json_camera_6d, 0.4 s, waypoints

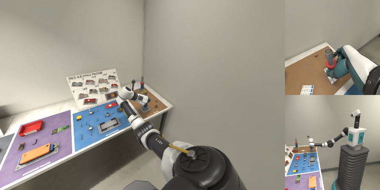R 25 44 826, 20 26 94, 94 22 -26, 32, tips 15 15 124, 15 79 126, 7 43 74, -10 41 64, -22 40 57. Base. Head -43 35. Camera 638, 3 -80 -59
{"arm": {"position": [0.025, 0.044, 0.826], "rotation": [0.278, -0.940, 0.196, 0.939, 0.223, -0.263], "gripper": 0.032, "thumb": [0.015, 0.015, 0.124], "index": [0.015, 0.079, 0.126], "middle": [0.007, 0.043, 0.074], "ring": [-0.010, 0.041, 0.064], "little": [-0.022, 0.040, 0.057]}, "base": [0.000, 0.000, 0.000], "head": [-0.758, 0.605]}

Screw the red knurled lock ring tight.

{"arm": {"position": [0.029, 0.045, 0.826], "rotation": [-0.157, -0.964, 0.216, 0.974, -0.115, 0.197], "gripper": 0.032, "thumb": [0.015, 0.015, 0.124], "index": [0.015, 0.080, 0.126], "middle": [0.007, 0.043, 0.074], "ring": [-0.010, 0.041, 0.066], "little": [-0.022, 0.040, 0.059]}, "base": [0.000, 0.000, 0.000], "head": [-0.758, 0.605]}
